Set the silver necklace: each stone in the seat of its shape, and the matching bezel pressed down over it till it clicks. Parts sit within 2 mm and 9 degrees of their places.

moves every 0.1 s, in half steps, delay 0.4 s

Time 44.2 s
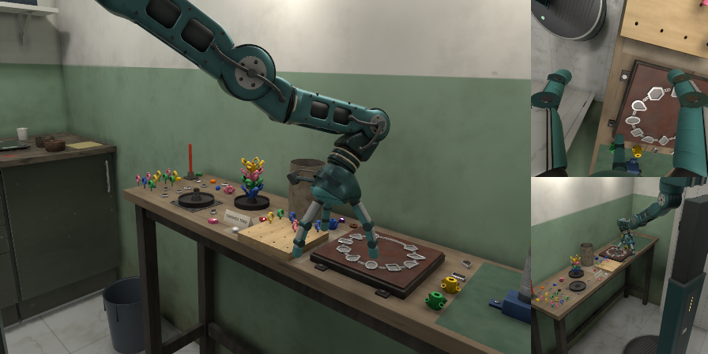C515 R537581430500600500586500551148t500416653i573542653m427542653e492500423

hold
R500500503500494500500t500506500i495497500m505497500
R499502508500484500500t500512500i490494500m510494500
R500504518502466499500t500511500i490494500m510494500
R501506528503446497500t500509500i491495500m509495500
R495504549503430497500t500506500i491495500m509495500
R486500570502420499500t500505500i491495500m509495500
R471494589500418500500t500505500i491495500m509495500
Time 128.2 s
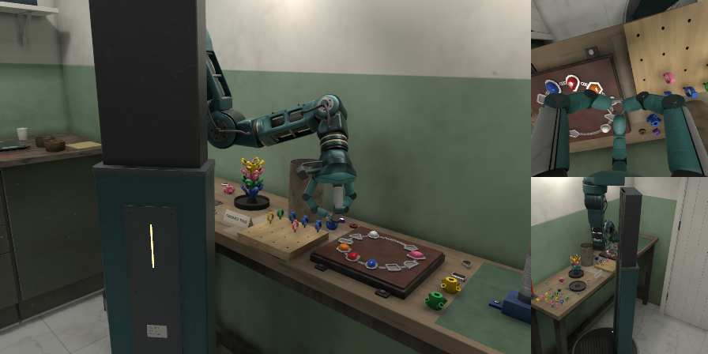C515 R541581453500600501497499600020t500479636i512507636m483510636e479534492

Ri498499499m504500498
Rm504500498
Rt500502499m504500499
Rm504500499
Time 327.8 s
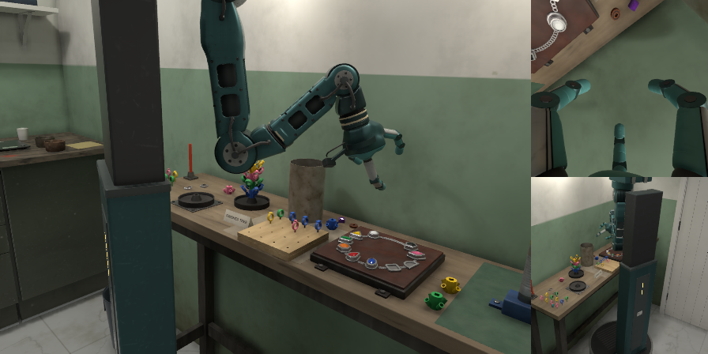C515 R569549478555560558506428569099t500442653i550529653m450529653e487541458

R418484597559502550500
R412494594547500557500
R408502590537498561500
R404510588524500564500
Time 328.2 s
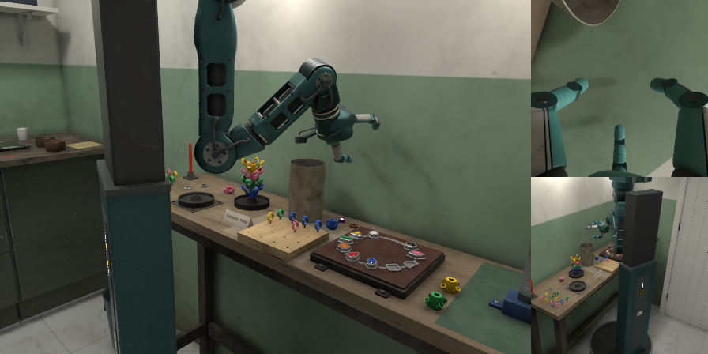C515 R557537500557533575522406525102t500440652i551530653m449530653e476541458

R402514585512500566500
R398516580500502564500
R396516579490506559500
R394518576482508555500
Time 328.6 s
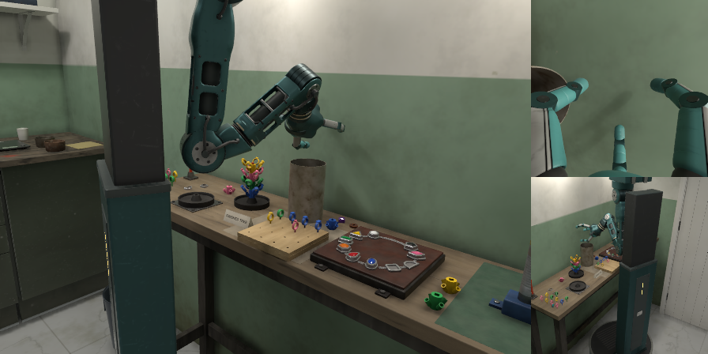C515 R537536521546529584560420495103t500440652i551530652m449530653e468540455

R392518574476510555500
R391520573472514550500
R388520570470516545500
R383520564467518539500
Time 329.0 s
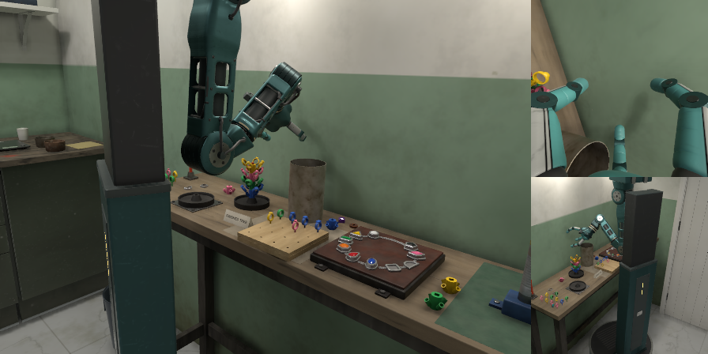C515 R514540538532549581588454493103t500440652i551530652m449530653e472540451

R381520561466522534500
R381522558465524530500
R380524553467526526500
R378530552469528522500
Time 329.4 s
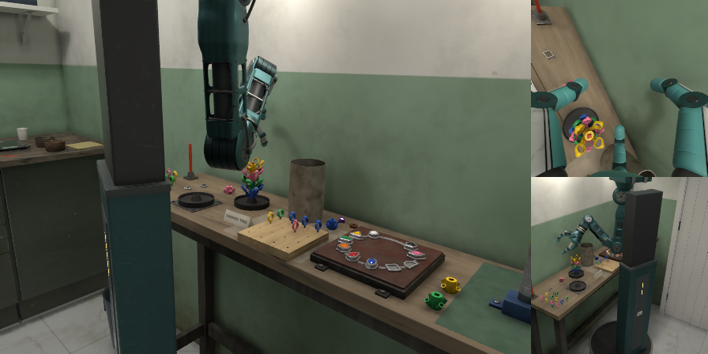C515 R490545552519574565598485488103t500440652i551530652m449530653e481541461

R377536548470528518500
R379542543473530515500
R382548541478530514500
R386556540481530511500
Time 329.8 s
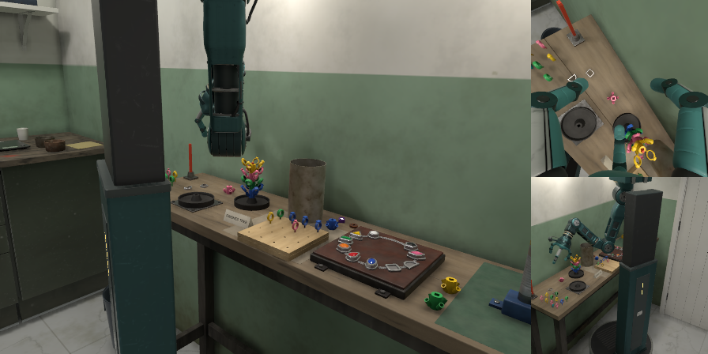C515 R461551565512592537595500468103t500440652i551530652m449530653e477537484

R388560538485530510500
R392560535489530509500
R397558531494528508500
R417548524497522505500
